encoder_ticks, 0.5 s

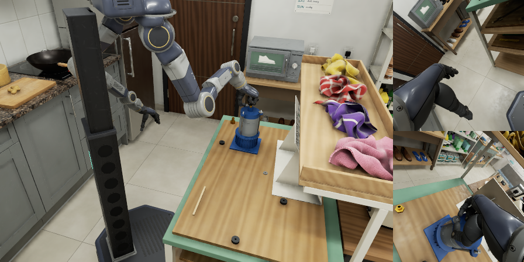R joints 12 31 -48 74 -4 -70 53, 575 -85 1009, 0 4 -100, 97 -25 -1, 8, tips 17 30 107, 19 61 108, 7 45 65, -10 42 58, -22 42 52. L joints 2 -39 12 80 35 -5 -26, 191 289 797, 0 0 -100, -96 -29 0, 96, tips 15 12 123, 21 -106 124, 4 -106 125, -13 -107 122, -28 -104 102. Torso joints 814. Base. Camera -230 -1092 1655, 39 75 -53, 89 -45 2
2180,2401,1504,2888,1998,1254,2650,8,17,30,107,19,61,108,7,45,65,-10,42,58,-22,42,52,2069,1599,2189,2957,2447,1989,1756,96,15,12,123,21,-106,124,4,-106,125,-13,-107,122,-28,-104,102,814,0,0,2048

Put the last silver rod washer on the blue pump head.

2180,2401,1504,2888,1998,1253,2649,19,17,23,107,18,70,108,7,43,72,-10,40,62,-22,40,57,2069,1599,2189,2957,2447,1989,1756,96,15,12,123,21,-106,124,4,-106,125,-13,-107,122,-28,-104,102,814,0,0,2048
